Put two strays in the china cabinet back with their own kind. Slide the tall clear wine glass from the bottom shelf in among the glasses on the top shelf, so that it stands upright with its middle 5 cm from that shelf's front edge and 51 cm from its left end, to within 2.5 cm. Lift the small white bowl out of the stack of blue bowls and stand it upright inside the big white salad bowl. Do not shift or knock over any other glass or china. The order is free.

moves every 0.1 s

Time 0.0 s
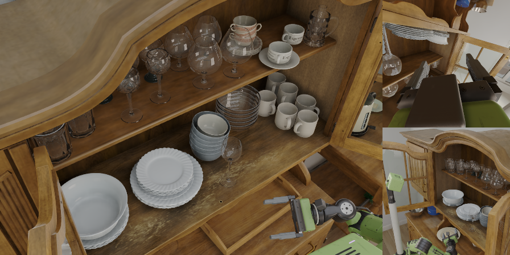C543 R560744407401507491512541410094e638710369

R500499499
R499499501500501500500
R495497506498503500500
R489495514494508500500
R482494524490513500500e494495501
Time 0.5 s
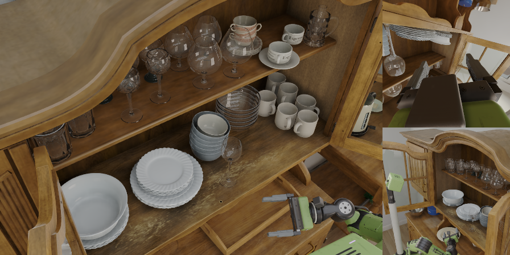C543 R558743410400507496507538408094e636709370

R478495533487518501500e494494501
R478496539486521501500e492493501
R480497542486524501500e488490501
R483499542487526501500e487489500
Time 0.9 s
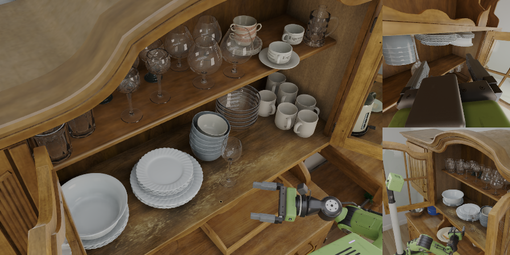C543 R549742426403507522479519404094e633706371

R488500538489525501500e487489499
R493500533491523501500e488490499
R497500526494520501500e490491498
R500499519497516501500e492492498
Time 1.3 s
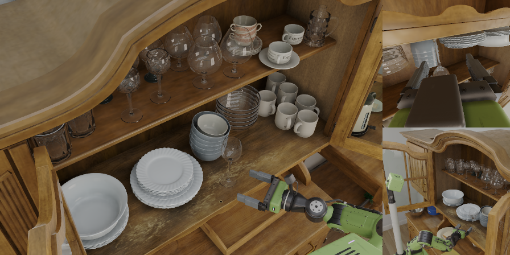C543 R545742440415511551450507414094e628702371

R501499511498511500500e494495499
R501499505e497497499
R501499501500502500500
R501499499
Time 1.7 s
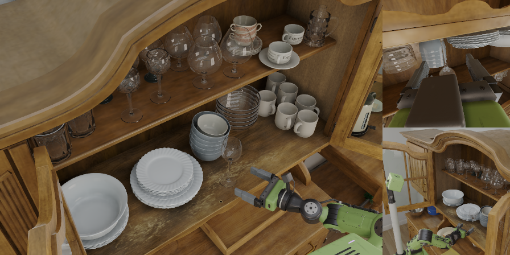C543 R545742443420511559441505419094e627701370

hold
hold
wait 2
R500498499
hold
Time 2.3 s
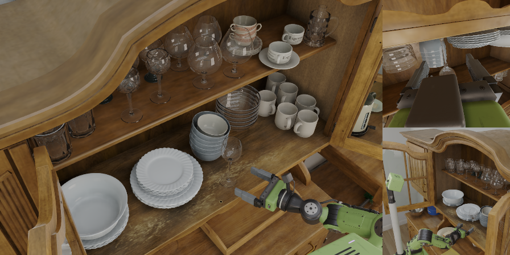C543 R545742443420511559441505419094e627701370

hold
R500499499500500500460
R497498502500501501460
R493498507500502502460
R487498513499503503500
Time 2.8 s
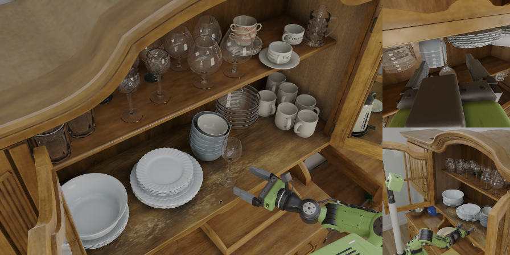C543 R544742444421510560440504420094e626701372

R483497517499504503500
R480497519499505503460
R480498518500504503467
R483499515
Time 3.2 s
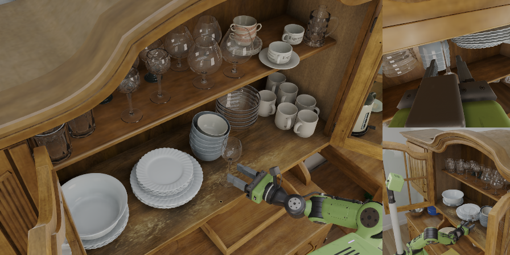C543 R536741452424507564436501423040e620702380

R487500512500501501500
R490500508
R493499506
R496499503
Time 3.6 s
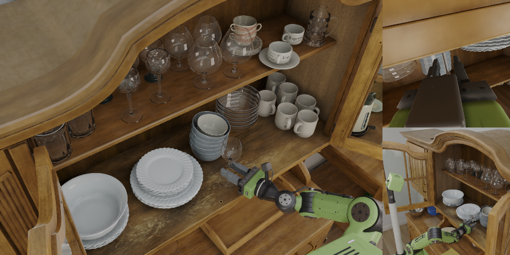C543 R531741456424507565435500424036e617704385

R499499500
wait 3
R501499498500500500464
hold
hold
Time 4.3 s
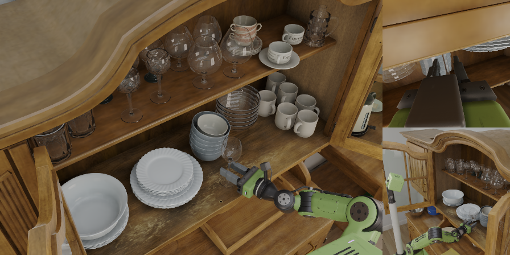C543 R531742457424507565435500424036e617704385

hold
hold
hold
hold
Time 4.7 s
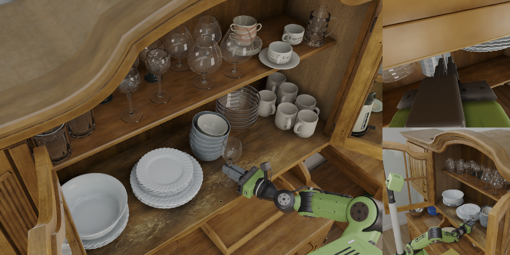C543 R531742457424507565435500424010e617704385

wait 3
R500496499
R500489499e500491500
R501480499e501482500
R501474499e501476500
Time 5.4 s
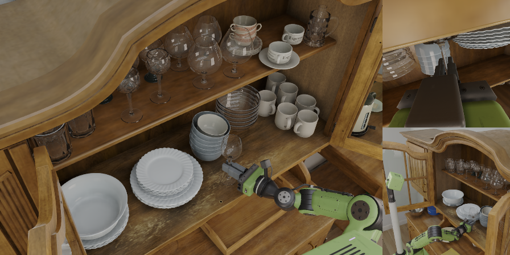C543 R530737457424507565435500424011e616700384

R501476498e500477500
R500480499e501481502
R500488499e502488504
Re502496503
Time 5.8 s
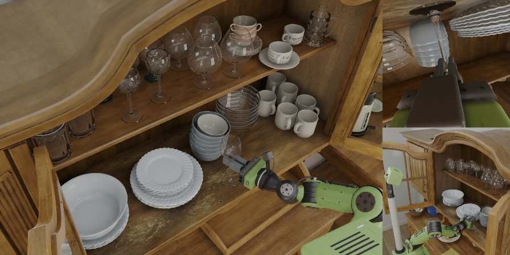C543 R530729457424507565435500424013e617692385

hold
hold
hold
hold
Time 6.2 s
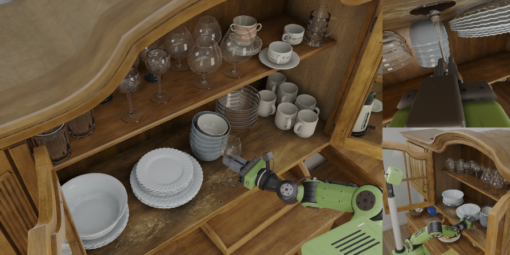C543 R530730457424507565435500424013e617692385

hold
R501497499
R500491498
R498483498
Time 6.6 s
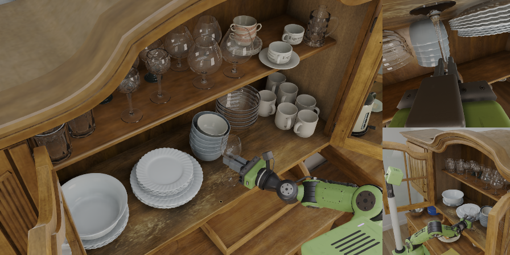C543 R530729457424507565435500424011e616692384

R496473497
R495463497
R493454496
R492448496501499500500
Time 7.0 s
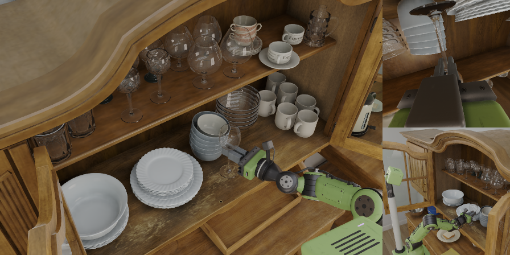C543 R528715457424507565435500424011e610682375

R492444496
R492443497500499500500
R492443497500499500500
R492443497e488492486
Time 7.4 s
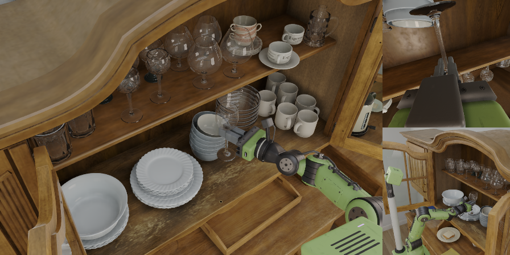C543 R525695456423508564436500423011e601675364

R492443497501499501500
R493443497
R492444497
R492446496501499500500
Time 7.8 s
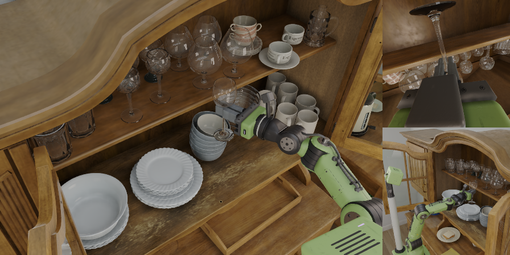C543 R520669455423507563437500422011e597674363

R494452497
R496461498
R497472498
R499482498500500501500e499503509
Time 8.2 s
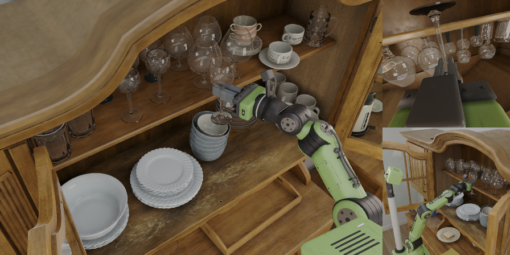C543 R518653454422507562438501422011e594674367

R500489498
R501493499
hold
hold
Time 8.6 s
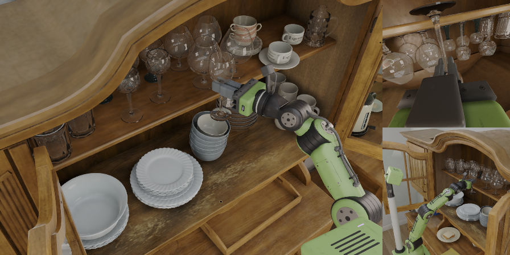C543 R517650454422507562438500422011e594675368

hold
hold
R502498498
R503498498
hold
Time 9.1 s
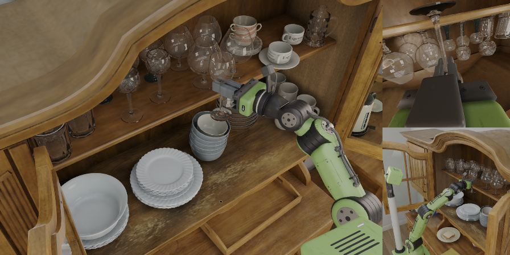C543 R518650454422507562438500422011e594675368

hold
hold
R501491498501500501500
R499484498502500502500e499503507
R494477500502501503500e492503511
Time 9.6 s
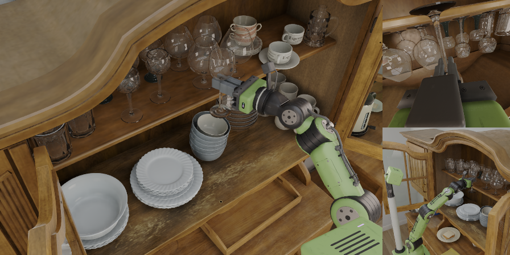C543 R517647454422505562438500422011e594676369

R488475502502502503500
R479482505502503502500
R472492509502503502500
R470498512501503501500
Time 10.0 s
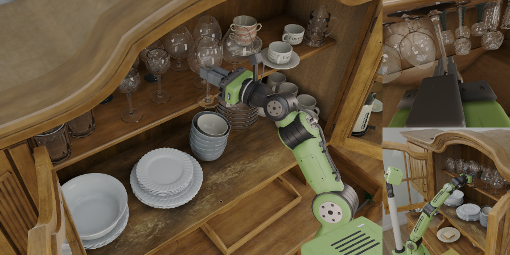C543 R507641457424501565435500424011e585677375

R472500513501503501500
R475501514
R480501513
R485502510
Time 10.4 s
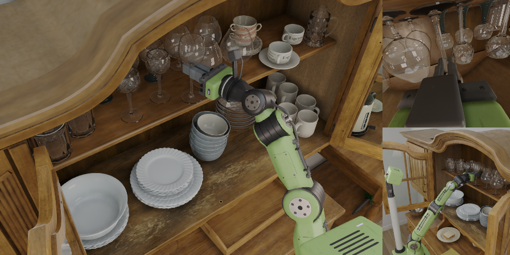C543 R497642463425501566434500425011e569682382

R491503506
R497504503
R500505501
R502503500500500500500
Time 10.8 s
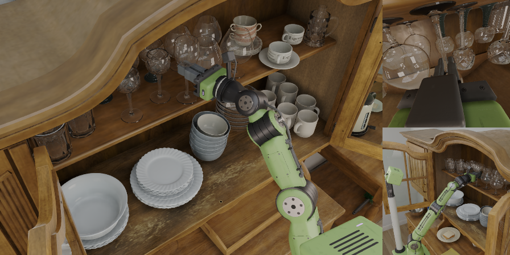C543 R494645465425500567433500425011e566684383

hold
hold
hold
R501500499500500500519
hold
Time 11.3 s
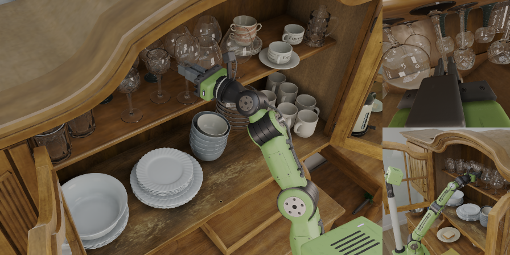C543 R495645465425500567433500425013e566684383

hold
hold
hold
hold
hold
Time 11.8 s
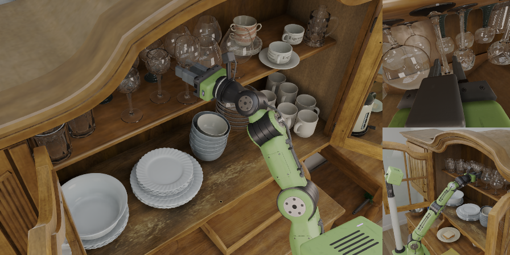C543 R494645465425501567433500425030e567684383

hold
hold
R508500495
R515501489
R525502481
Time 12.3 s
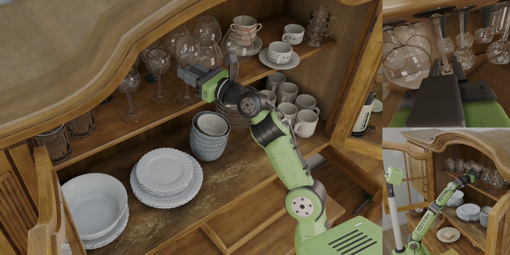C543 R496645463425500567433500425030e573682381

R530505475501500499500
R532512472507501491500
R530520475513501481500
R522526483519501472500
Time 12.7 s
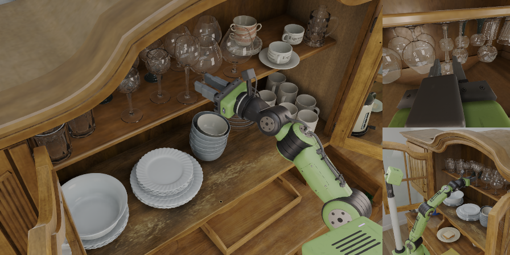C543 R509650453427503568433516427030e589674366

R514527492523500467500
R510526496525499464500
R511526498524498463500
R511525498524497463500
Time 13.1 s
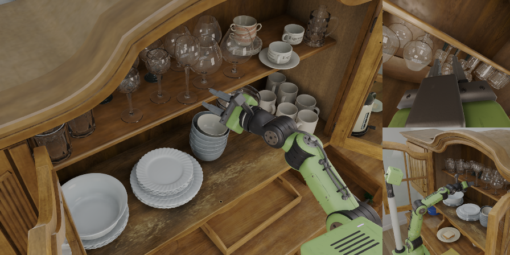C543 R513662450431516571456568442030e587671356

R510525499523496464500
R509525501522494463500
R507525504521492463500
R506526507521491463500
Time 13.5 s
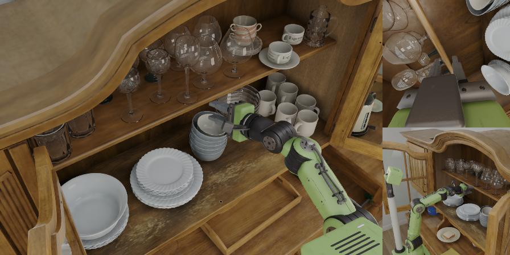C543 R516673451437528572505594467030e585670354

R505527509521490463500
R504527511520489462500
R503526512519488462500
R502526513518486463500
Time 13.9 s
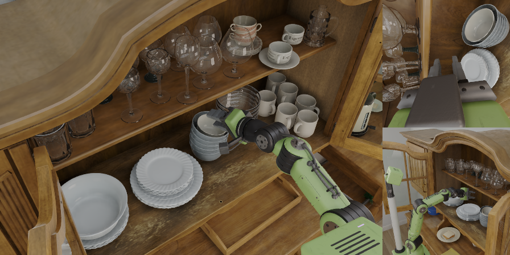C543 R518685456444540572557582499030e584671359

R502527515517484463500
R501527517517483463500
R501527517516482463500
R500524516514483466500
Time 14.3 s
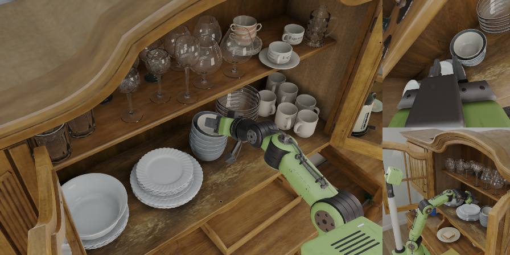C543 R518696463451552570587539532030e581674367

R500521514511485471500
R501515510508488480500
R501509505505492487500
R502503502503496493500
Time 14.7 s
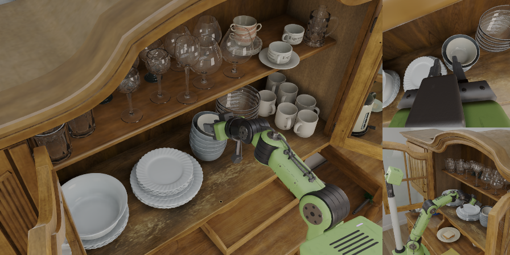C543 R517704468456558569586506550030e577677373

R502500500501498497500
R501500500
hold
hold
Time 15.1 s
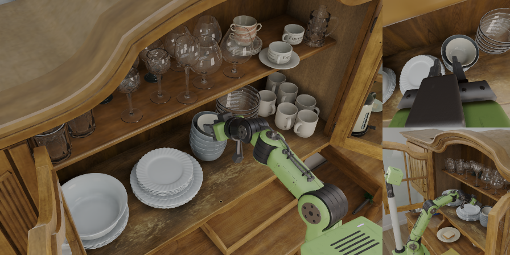C543 R517704468457559568585503552030e577677373

R502498499
hold
hold
R498502505500500500483
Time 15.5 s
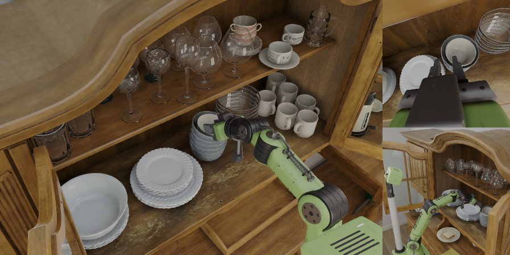C543 R517704468457559568586503552030e577677373

R494505512500500499500
R489508520
R485510525
R486513525500500500500
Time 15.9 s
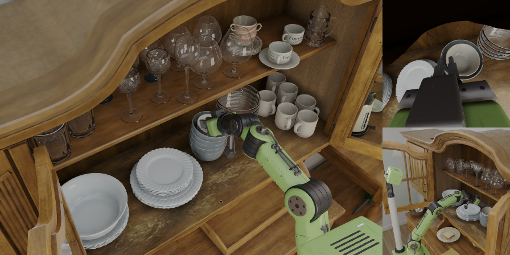C543 R512709477457560568585502552013e572682382

R489515521
R493513512
R498511504
R501510500
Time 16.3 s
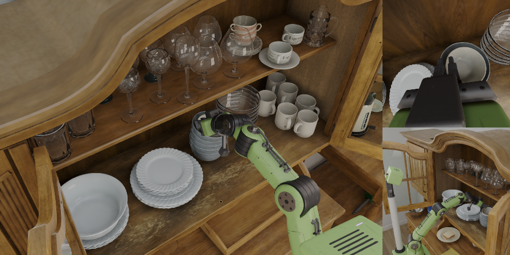C543 R509715482457560568585502552013e568687387

R501509499
R500509500
R500508500
R501506500
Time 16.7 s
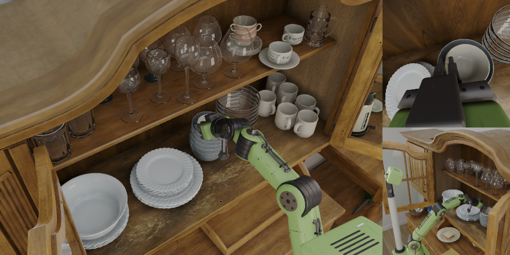C543 R509719483457560568585502552013e568687388

hold
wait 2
R502499499500500500487
hold
hold
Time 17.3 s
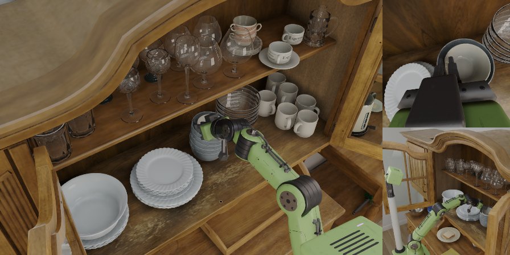C543 R509719483457560568585502552008e569687388

hold
hold
hold
R502495499
R503488498501500501500
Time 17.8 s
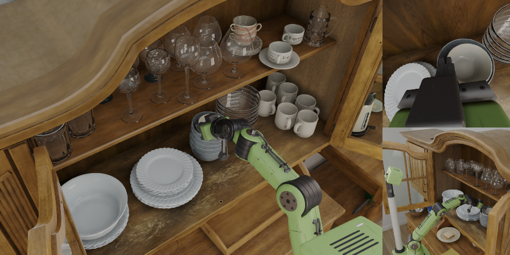C543 R509719483457560568585502552004e569687388

R504481497502500501500
R505476496503500501500
R506475495504500502500
R507476493504501502500
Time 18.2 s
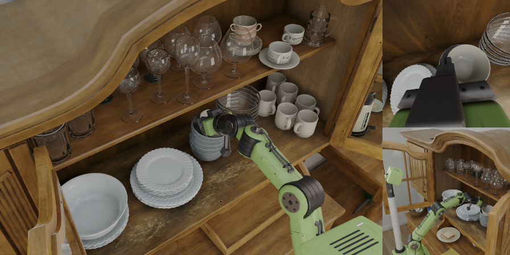C543 R510710482456557570585502552004e570685385

R508478491504501502500
R509479488504500502500
R511480483504500502500
R512482476503500502500
